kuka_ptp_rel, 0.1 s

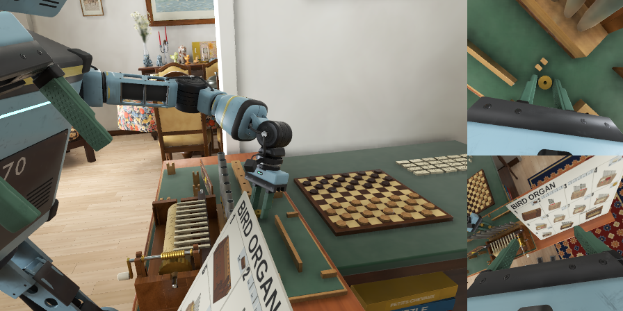R joints 131 73 -65 134 -83 95 -118, 402 -294 365, 49 11 -87, 3 -99 -11, 110. L joints 106 31 -98 71 -78 77 -101, 558 186 27, -21 -18 -96, -67 74 0, 32. Torso joints 413. Base. Camera 561 -511 453, -8 93 -36, 100 7 -5

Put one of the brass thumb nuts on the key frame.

L: GRIP(0.3)
